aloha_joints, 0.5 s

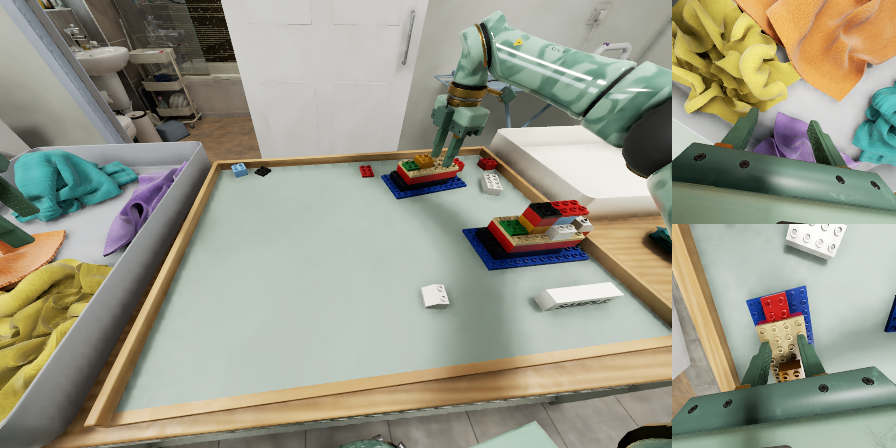R joints 118 47 -94 65 -126 121 66, 628 -388 79, 0 0 -100, -100 -2 0, 37. L joints 120 58 -87 87 146 -133 13, 558 378 115, 0 0 -100, 91 41 0, 69. Torso joints 181. Base. Head -14 46. Camera 215 -18 354, 67 -17 -72, -25 -97 0
[2.101, 1.008, -1.525, 1.515, 2.540, -2.317, 0.226, 0.62, 2.060, 0.818, -1.634, 1.132, -2.205, 2.112, 1.144, 0.33, 0.181, 0.000, 0.000, 0.000, -0.250, 0.805]

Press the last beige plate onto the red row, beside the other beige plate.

[2.110, 1.010, -1.527, 1.519, 2.547, -2.323, 0.232, 0.62, 2.144, 0.823, -1.661, 1.127, -2.225, 2.186, 1.142, 0.34, 0.180, 0.000, 0.000, 0.000, -0.250, 0.805]
